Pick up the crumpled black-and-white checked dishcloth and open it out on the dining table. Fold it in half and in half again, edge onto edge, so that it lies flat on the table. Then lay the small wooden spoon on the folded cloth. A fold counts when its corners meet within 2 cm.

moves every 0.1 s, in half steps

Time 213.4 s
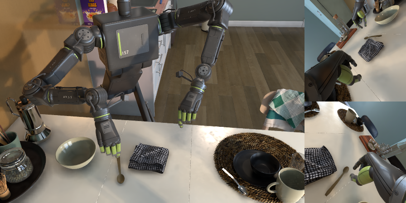C535 R460674419499600502540502408003t516534623i516559624m506543574r490540566l479539559e377634466 L527671455493599488553514583018t515476625i516431626m506456574r490460566l479461559e568575529

R544522550504538501500t500504499i500497499m500501500r501500500l500501500
R546532538504538501500t501508498i501493498m500500498r500501498l500501499
R547544521504536501500t499492503i498509503m500500502r500500502l500500501
R545552506504534501500t499490503i498509503l500499501
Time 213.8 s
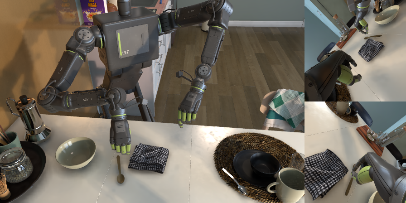C535 R470683425500600505513505401000t516539622i516556623m506543573r490540565l479539558e390642464 L527671455493599488553514583018t515476625i516431626m506456574r490460566l479461559e568575529

R533550501504524501500t499490503
R518546500502514501500e527518502
R507538501
R502528501
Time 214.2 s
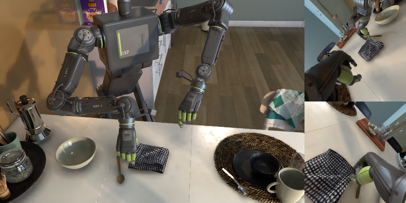C535 R473692425499600507504507400008t515530624i515563625m506544574r490540566l479539559e397647464 L527671455493599488553514583018t515476625i516431626m506456574r490460566l479461559e568575529

R499514502
hold
hold
R500498503
R500498503501500498500
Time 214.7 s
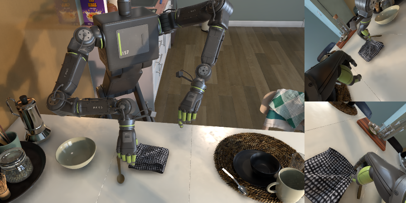C535 R473694425499600507504507400008t515530625i515563625m506544574r490540566l479539559e397648465 L527671455493599488553514583018t515476625i516431626m506456574r490460566l479461559e568575529

R500500500510500501500
R500500497518500500500
R500502497520500501500
R500502497518500500500
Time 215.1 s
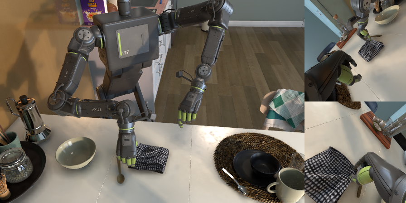C535 R473694425499598519504519402008t515530625i515563625m506544574r490540566l479539559e399647464 L527671455493599488553514583018t515476625i516431626m506456574r490460566l479461559e568575529

R500500500511500499500
hold
hold
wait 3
R500498500
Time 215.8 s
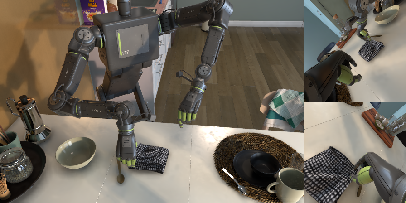C535 R473694425500597522504522403008t515530625i515563625m506544574r490540566l479539559e399647464 L527671455493599488553514583018t515476625i516431626m506456574r490460566l479461559e568575529

hold
R499496502
hold
R499498502
Rt500506500i501496500
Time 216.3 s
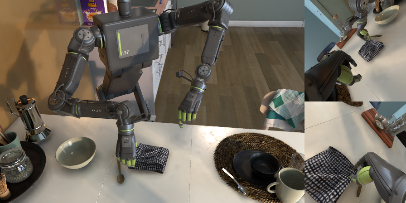C535 R473694424500597522504522403008t515530625i515563625m506544574r490540566l479539559e399647463 L527671455493599488553514583018t515476625i516431626m506456574r490460566l479461559e568575529

R500498503
R501496506t500506500i501495500
R501496508t500506500i500495500
R499496507t500505500i500495500
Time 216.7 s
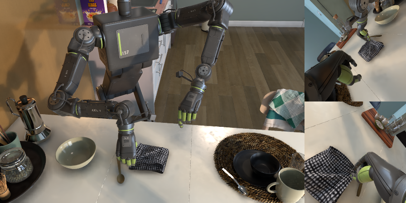C535 R473694425500597522504522403000t515536625i516558626m506544574r490540566l479539559e399647464 L527671455493599488553514583018t515476625i516431626m506456574r490460566l479461559e568575529

R499498507t500505500i500495500
R499498507t500506500i501495500
R499496507t500507500i501494500
R501496506i501494499
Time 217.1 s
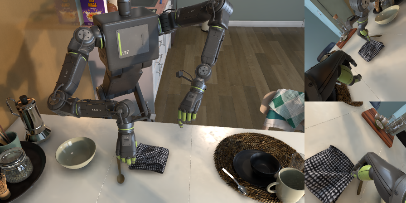C535 R473694426500598522504522403000t515542625i516554626m506544574r490540566l479539559e399647464 L527671455493599488553514583018t515476625i516431626m506456574r490460566l479461559e568575529

Rt500505499i501493498
Rt501511496i502489496m500500499l500501499
R500498503t502519493i503482493m500500497r500500497l501501498
Rt502525490i504477489l501501497
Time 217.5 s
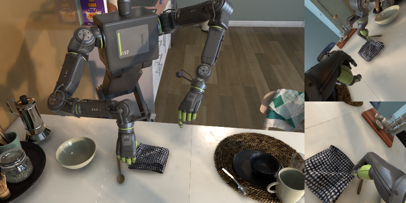C535 R473694426500597522504522403000t515543625i517552626m506544573r490540565l479539559e399647464 L527671455493599488553514583018t515476625i516431626m506456574r490460566l479461559e568575529

Rm500500497r500500497
Rm500500497r500500497l501500498
R499498502499500502500t504523491i504478490m500500497l500500498
R500496503489500501500t504512495i502488495m500500499r500500499l500500499
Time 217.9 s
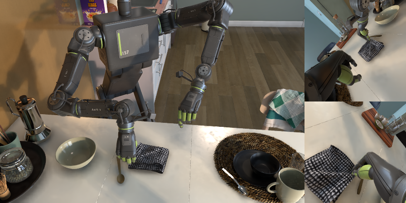C535 R473694426499598522504522403000t513543625i517551626m506544569r490540561l479540556e399647464 L527671455493599488553514583018t515476625i516431626m506456574r490460566l479461559e568575529

R500494503477500499500t503491500i499508500m500500503r500500502l500500502
R499494504474500499500t502479500i498522500m500500506l500499504
R499494502477500499500t502480500i498523500
R500496497486500498500t500481500m500500502r500500502l500500502
